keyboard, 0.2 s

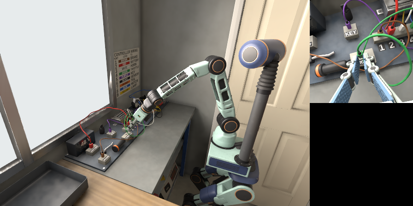R -134 582 930, -52 82 22, 39 0 92, 12. Base. Camera 678, 1 40 91, 100 -3 0

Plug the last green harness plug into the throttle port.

> a6 f5 x12
